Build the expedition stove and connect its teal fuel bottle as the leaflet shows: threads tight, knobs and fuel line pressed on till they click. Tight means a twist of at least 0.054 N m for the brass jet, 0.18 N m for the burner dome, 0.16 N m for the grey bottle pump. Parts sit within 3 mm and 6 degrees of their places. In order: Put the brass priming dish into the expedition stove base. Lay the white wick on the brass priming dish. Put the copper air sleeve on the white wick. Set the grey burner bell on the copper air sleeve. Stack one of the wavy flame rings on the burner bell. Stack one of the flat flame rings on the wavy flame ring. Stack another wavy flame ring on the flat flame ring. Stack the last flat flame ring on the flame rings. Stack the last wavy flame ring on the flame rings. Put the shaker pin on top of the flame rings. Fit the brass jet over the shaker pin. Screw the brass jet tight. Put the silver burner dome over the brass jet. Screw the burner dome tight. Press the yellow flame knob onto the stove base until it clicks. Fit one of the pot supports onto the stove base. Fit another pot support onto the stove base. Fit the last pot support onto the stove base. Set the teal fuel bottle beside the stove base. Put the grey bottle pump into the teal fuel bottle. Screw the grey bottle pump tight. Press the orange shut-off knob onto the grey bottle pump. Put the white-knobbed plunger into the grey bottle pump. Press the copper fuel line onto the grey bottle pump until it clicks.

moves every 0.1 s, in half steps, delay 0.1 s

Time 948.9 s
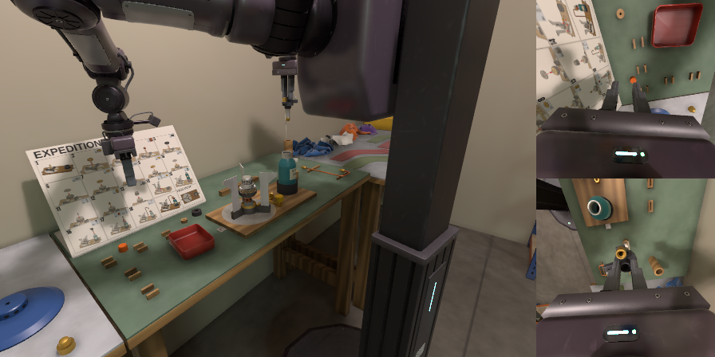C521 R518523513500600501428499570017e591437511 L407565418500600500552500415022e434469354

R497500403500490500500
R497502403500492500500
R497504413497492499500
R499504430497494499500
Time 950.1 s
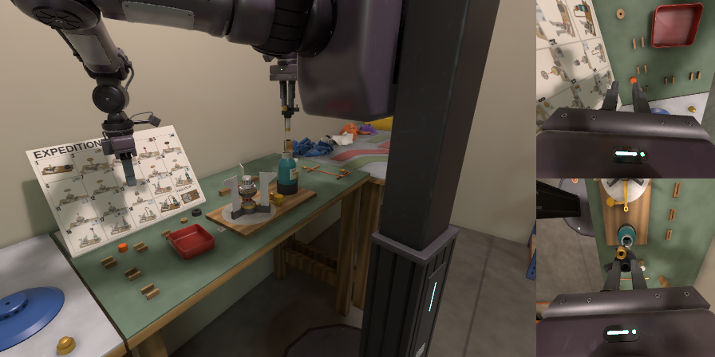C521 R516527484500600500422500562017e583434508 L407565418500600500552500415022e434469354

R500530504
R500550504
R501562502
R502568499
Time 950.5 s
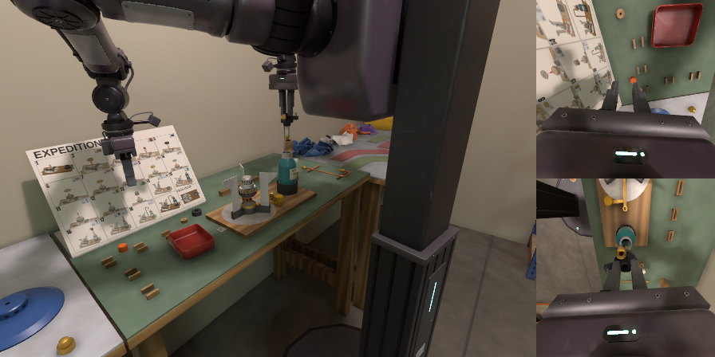C521 R515536485500600500422500562017e580437510 L407565418500600500552500415022e434469354

R502570499e469530509
R504570499
R504566499
R504556499
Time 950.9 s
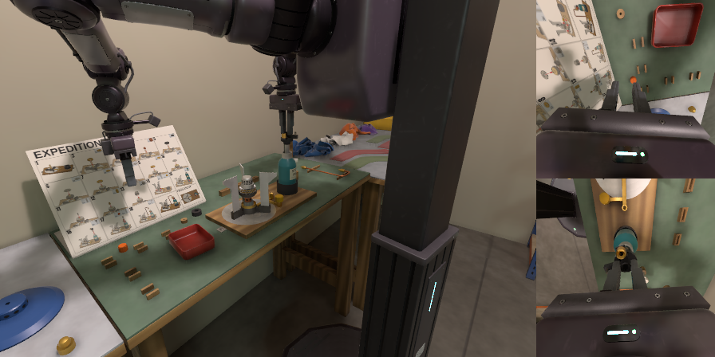C521 R515552485501600500422501562017e574444513 L407565418500600500552500415022e434469354

R504532500
R504510499
hold
R504498499
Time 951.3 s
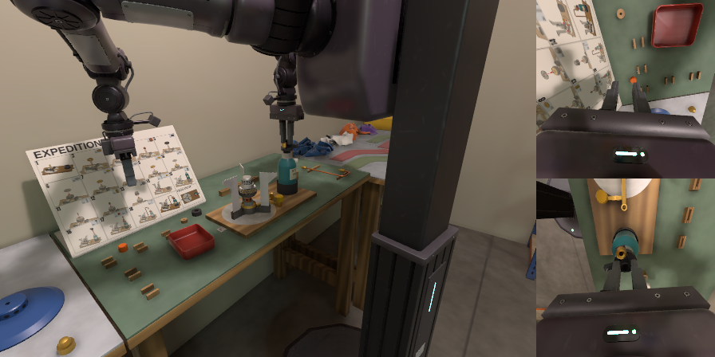C521 R515558485500600500422500562017e571449514 L407565418500600500552500415022e434469354

hold
R503504501
R503510501500508500500
R504508499500546500500
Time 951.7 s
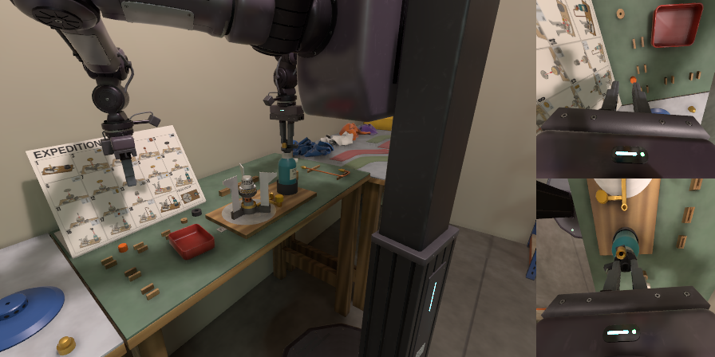C521 R515559485500600500422500563017e571449514 L407565418500600500552500415022e434469354

R504506500500586500500
R504506500500604500500e502524510
R506506500500608500500
R506506500500606500500
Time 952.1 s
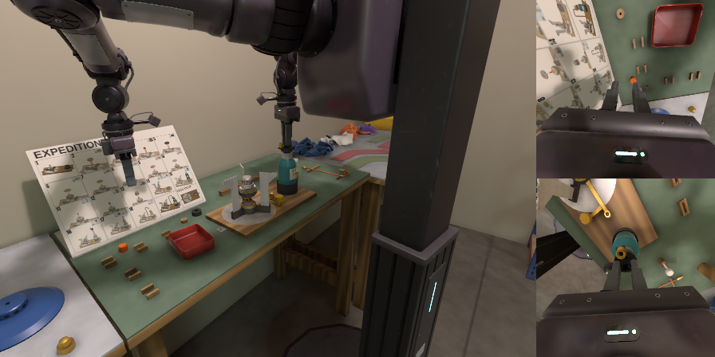C521 R515559485500600500475500597017e571453516 L407565418500600500552500415022e434469354

R506506498500606500500
R506506498500608500500e500522506
R504506499498608501500
R504506499500608500500
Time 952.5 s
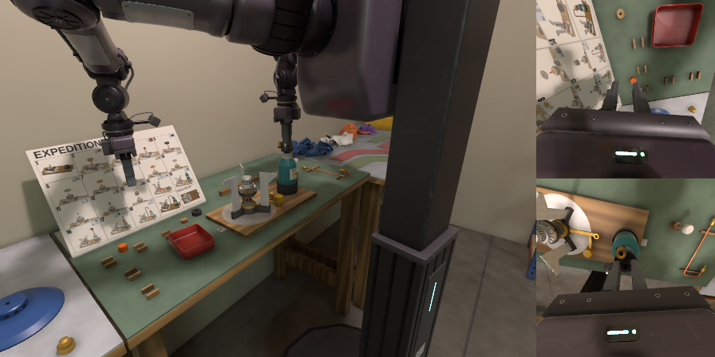C521 R515559485500600500554500584017e573458517 L407565418500600500552500415022e434469354

R503506497500606500500
R503506497500608500500e500520506
R503506497498608501500e495498498
R503506497498608501500
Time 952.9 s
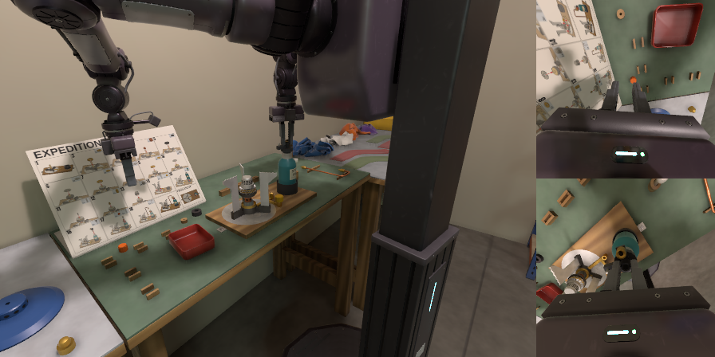C521 R515559485500600500598500518017e573462519 L407565418500600500552500415022e434469354

R501506497500606500500e496510501
R502506499500606500500e496500500
R502506499498600501500e497500499
R502502499500562500500
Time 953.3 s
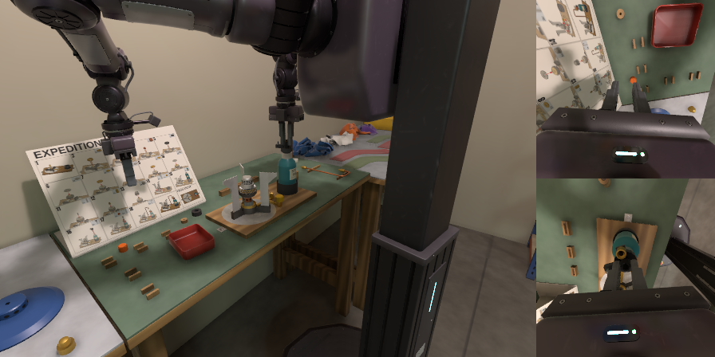C521 R514559484500600500581500442017e573462518 L407565418500600500552500415022e434469354

R504498499500522500511
hold
hold
hold
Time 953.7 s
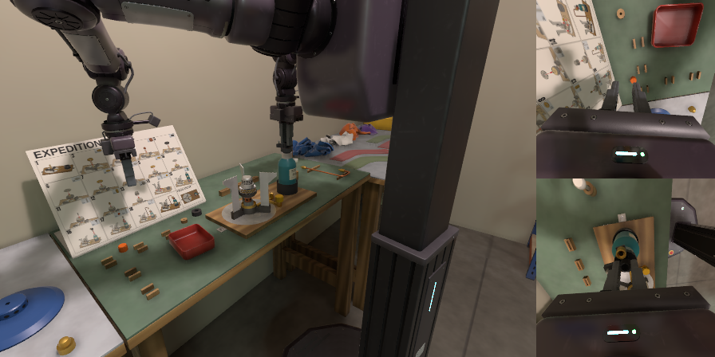C521 R514559484501600500569500428017e573462519 L407565418500600500552500415022e434469354

hold
R502498499
R502496499
R502486499
R504476499501494502500e502470493
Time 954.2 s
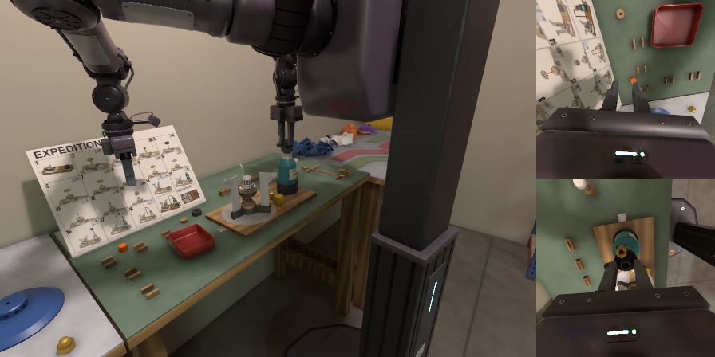C521 R514559484500600500569500428028e573462518 L407565418500600500552500415022e434469354

R504480499501456502500e498458488
R502492499500418500500e494468489
R502498499500402500500e492478490
R503500501500400500500e497494497
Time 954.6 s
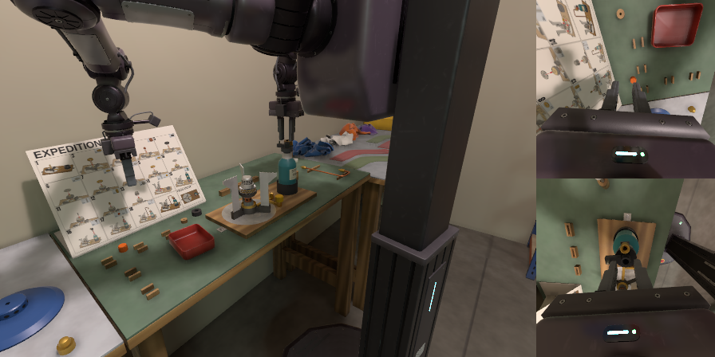C521 R514555484500600500589500454028e573455517 L407565418500600500552500415022e434469354

R504500500500398500500
R504500500500398500500
R504498499500398500500e491478488
R504498499500398500500
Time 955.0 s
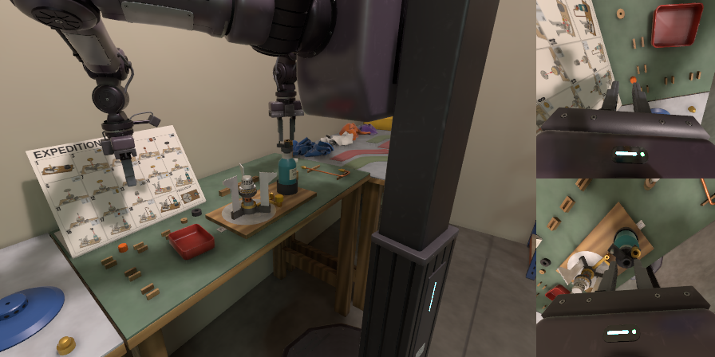C521 R514555484500600500595500530028e573452516 L407565418500600500552500415022e434469354

R502498499500398500500
R502500499501400502500e491478488
R502500499501400502500
R504498500500398500500
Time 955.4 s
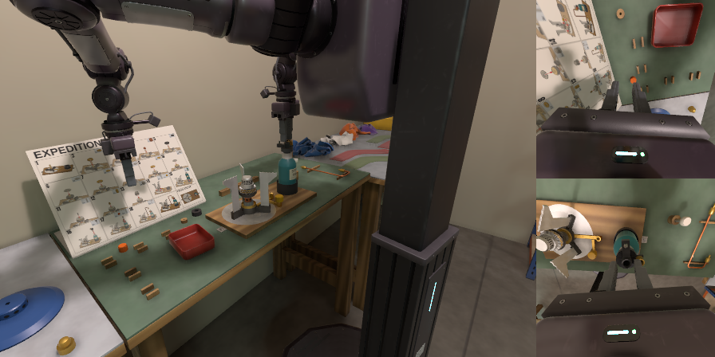C521 R514555484500600500546500589028e571447513 L407565418500600500552500415022e434469354

R504498500500398500500
R504498499500398500500e489476483
R502500499500398500500
R502500499500406500500
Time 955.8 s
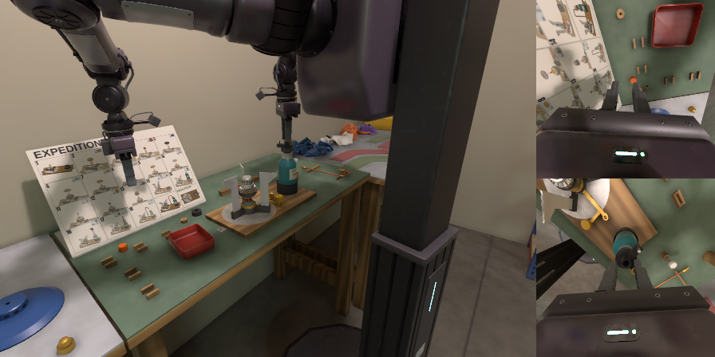C521 R514555484500600500470500595028e570442510 L407565418500600500552500415022e434469354

R502498499500444500500
R504498500500482500500
hold
hold
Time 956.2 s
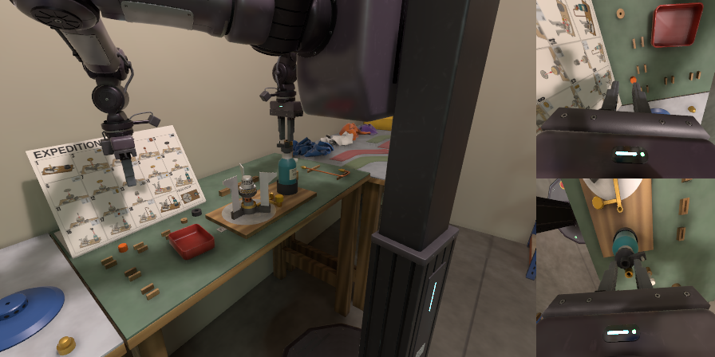C521 R514555484500600500431500572028e569439508 L407565418500600500552500415022e434469354

R504514500
R504524500500500500472
R504518500
hold
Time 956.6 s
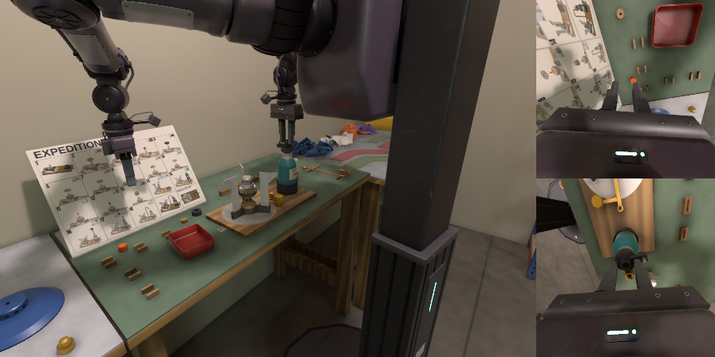C521 R515558484500600500431500572028e568441508 L407565418500600500552500415022e434469354

hold
hold
hold
hold
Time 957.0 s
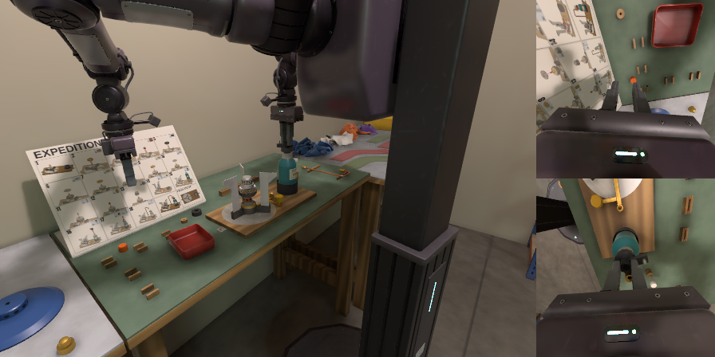C521 R515559485500600500431500572017e567441509 L407565418500600500552500415022e434469354

R504502499
R504506499500508500500
R504506500500544500500
R503506501498582501500e502522512
R503506501498600501500
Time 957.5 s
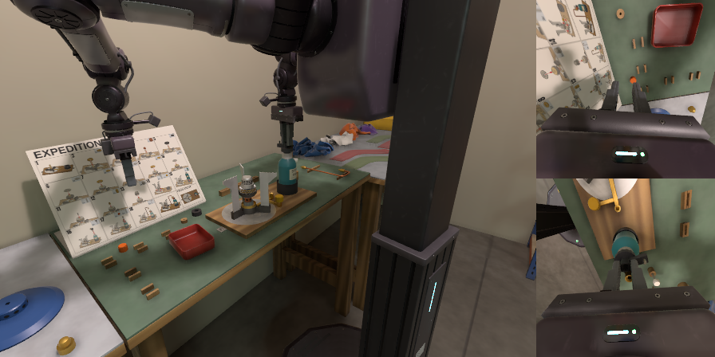C521 R515559484500600500442500582017e568443510 L407565418500600500552500415022e434469354

R504506499501604502500
R504506499500602500500
R504506500500602500500e503526514
R506506500500604500500
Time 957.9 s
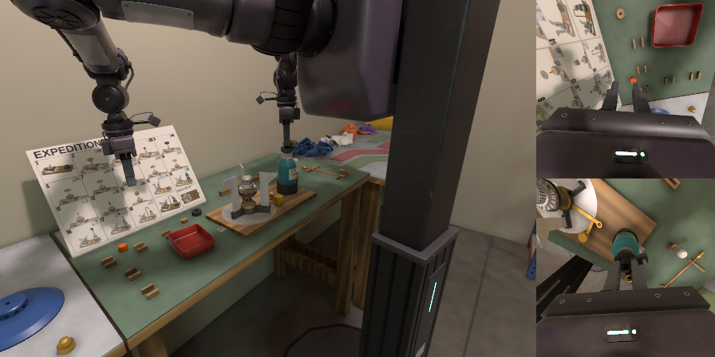C521 R514559485500600500516500599017e570448513 L407565418500600500552500415022e434469354

R506506500500604500500
R504506500500602500500e502526510
R504506499500602500500
R504506499500602500500
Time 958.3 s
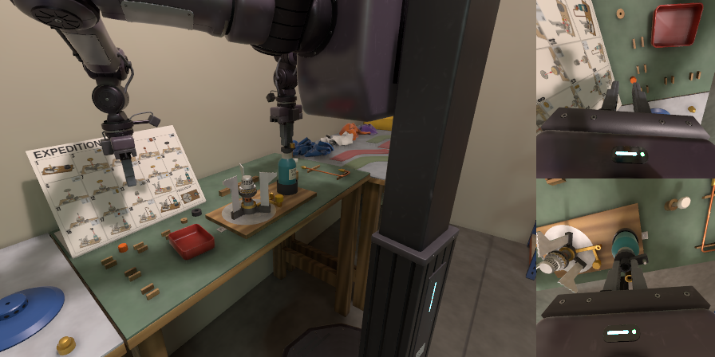C521 R515559485500600500581500559017e571453515 L407565418500600500552500415022e434469354

R504506500498604501500e506526511
R504506500498604501500
R504506499500602500500
R504506499500602500500e500524506
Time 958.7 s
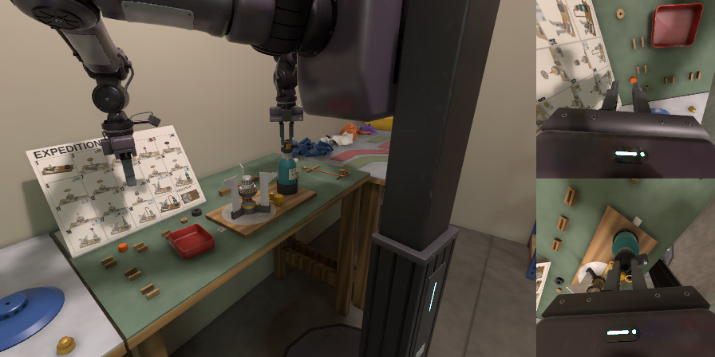C521 R515559485500600500599500484017e573458517 L407565418500600500552500415022e434469354

R504506500500596500500
R504502500500560500500
R506498500500522500511
hold
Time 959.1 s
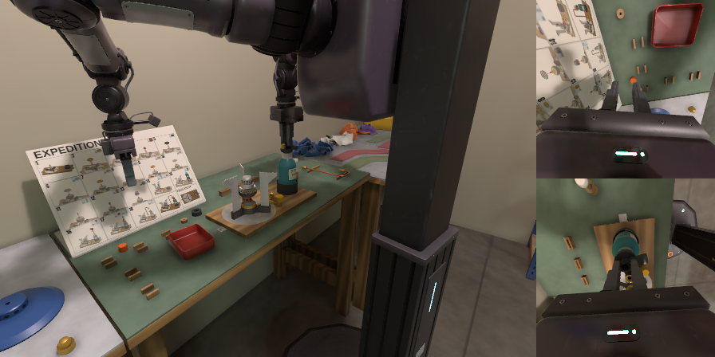C521 R514559485500600500570500428017e573462519 L407565418500600500552500415022e434469354

R504498499
hold
hold
hold
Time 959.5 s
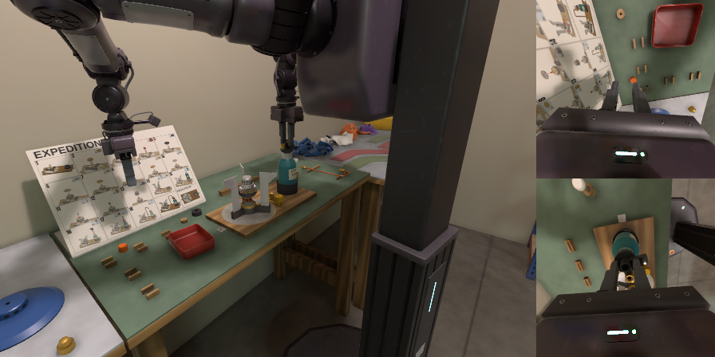C521 R515559485500600500568500427028e574462519 L407565418500600500552500415022e434469354

R502496499
R502484499
R504474499500492500500
R504482500500456500500
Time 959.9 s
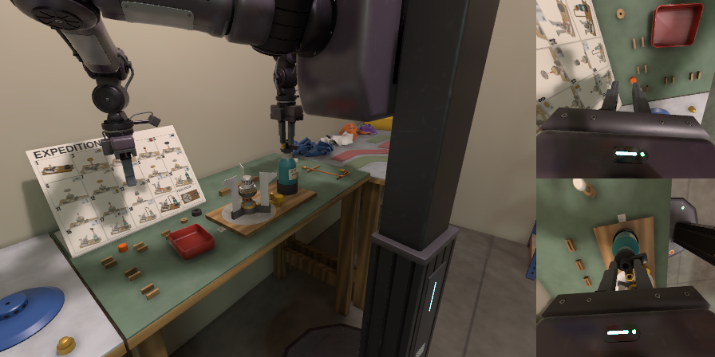C521 R515558485500600500569500427028e574461519 L407565418500600500552500415022e434469354

R503494501501418502500e497478493
R504498499500402500500
R504498499500400500500
R502500499500398500500e493480492
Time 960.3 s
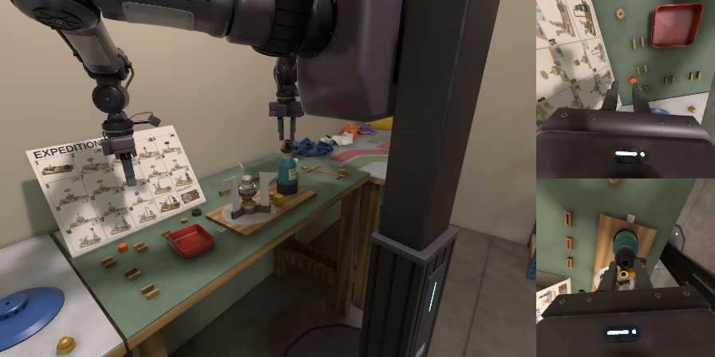C521 R515555485500600500596500471028e574457517 L407565418500600500552500415022e434469354

R502500499500398500500
R504498499500398500500
R504498500500400500500e495480491
R503500501501400502500
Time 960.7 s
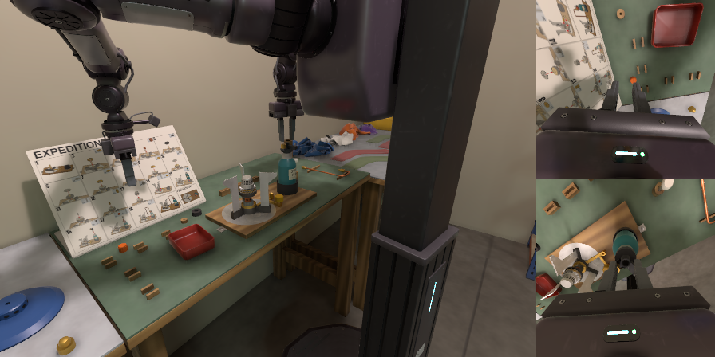C521 R515555484501600500588499548028e573452516 L407565418500600500552500415022e434469354

R504500499501398502500
R504498499500398500500e491478488
R502498499500398500500
R503498501500400500500
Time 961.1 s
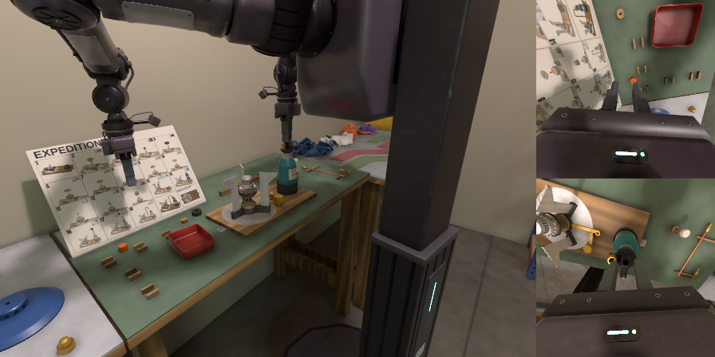C521 R515556484500600500528500596028e572447513 L407565418500600500552500415022e434469354

R504500500500400500500e490478485
R502500499500398500500
R504498499500406500500
R504498499500442500500
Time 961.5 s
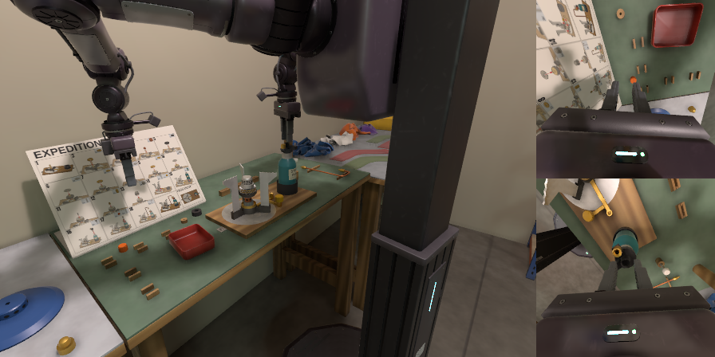C521 R515556485500600500452500588028e570442510 L407565418500600500552500415022e434469354

hold
hold
hold
R503514501
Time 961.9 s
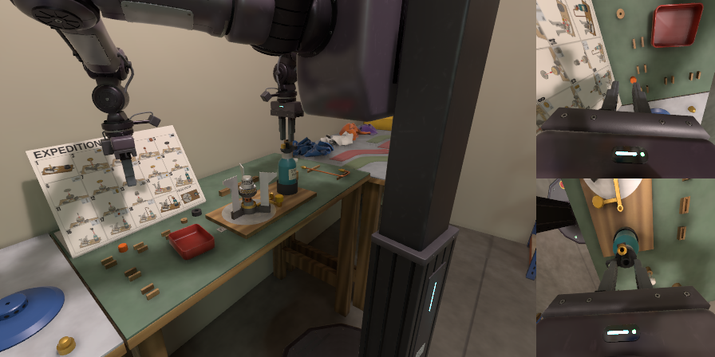C521 R515555484500600500431500573028e570441509 L407565418500600500552500415022e434469354

R503526501500502500472
R503518501
hold
hold
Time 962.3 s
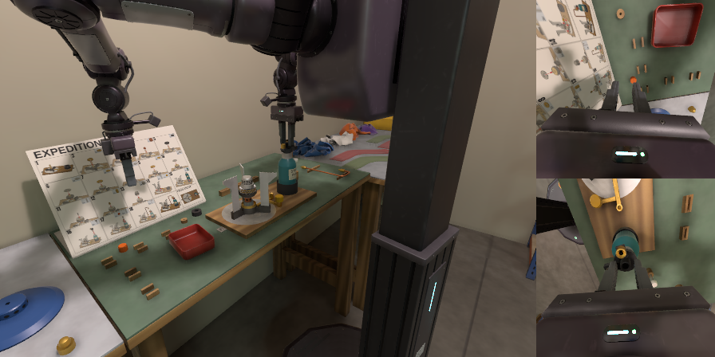C521 R515559485501600500432500573028e568443510 L407565418500600500552500415022e434469354

hold
hold
R502498499
R502502499
R502506499500506500500
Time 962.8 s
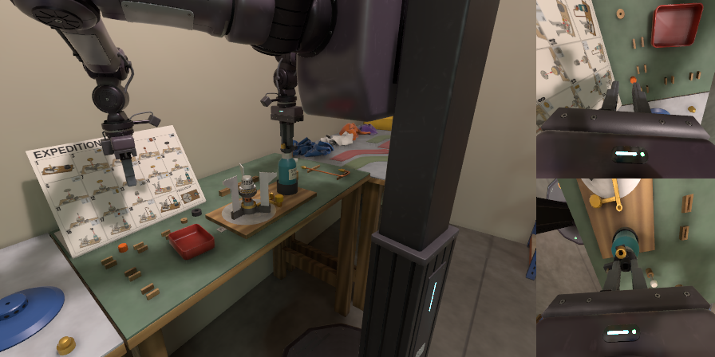C521 R515559485500600500432500573017e568443510 L407565418500600500552500415022e434469354

R502506499499542503500
R503506501499582503500e505522513
R503506501500600500500
R503506501500602500500
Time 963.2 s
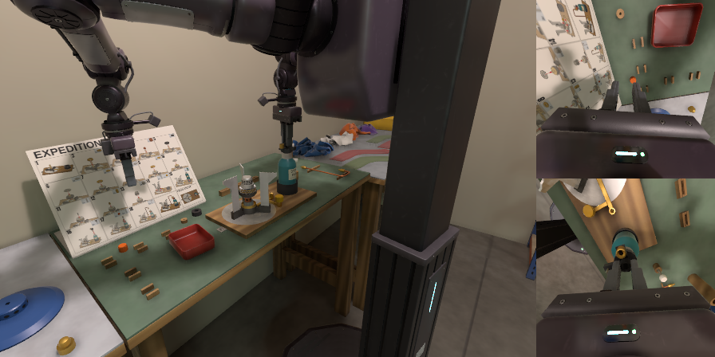C521 R515559485500600500459500591017e569445511 L407565418500600500552500415022e434469354

R504508500500604500500
R504508500500604500500e502526510
R504506500500602500500e501524508
R503506501500602500500
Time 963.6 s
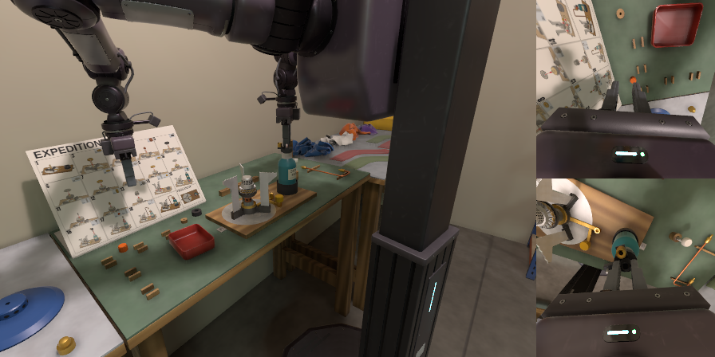C521 R515559485500600500535500594017e570451514 L407565418500600500552500415022e434469354

R503506501500604500500
R504506500500604500500e504526511
R504506500500604500500
R504508500500604500500
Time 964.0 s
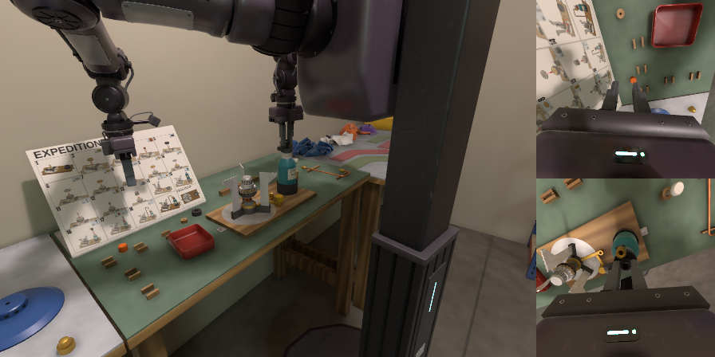C521 R514559485500600500591500541017e572456517 L407565418500600500552500415022e434469354

R504508500500602500500e503522507
R505506502500602500500e502520506
R505506502500604500500
R505506502500596500500
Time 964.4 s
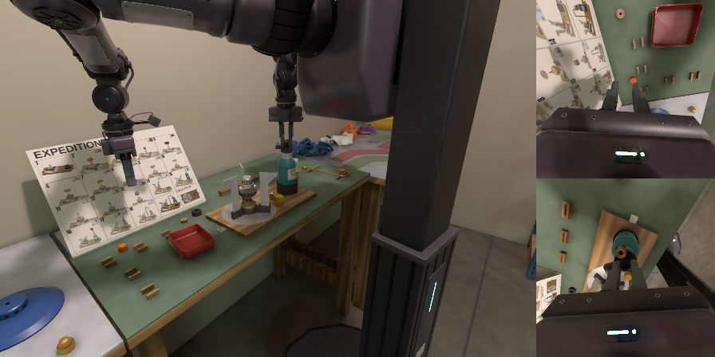C521 R514560485500600500594500465017e573460518 L407565418500600500552500415022e434469354

R504502500500560500500
R504498500500520500511
hold
hold
